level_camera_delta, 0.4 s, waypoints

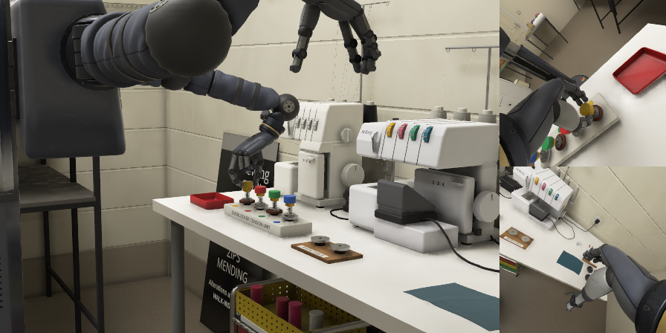R 124 -4 1037, 0 100 0, 91 0 42, 96, tips 15 -12 123, 21 106 124, 4 106 125, -13 107 122, -28 104 102. L -6 299 1728, 0 100 0, 94 0 35, 28, tips 15 -25 125, 23 -68 125, 6 -68 125, -10 -40 66, -21 -39 60. Base. Camera 1134, 0 15 99, 100 -1 0

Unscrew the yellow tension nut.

R500500500 L499500500500500500479t502475492i499511497m500510496r500500497l501500497 B500500500
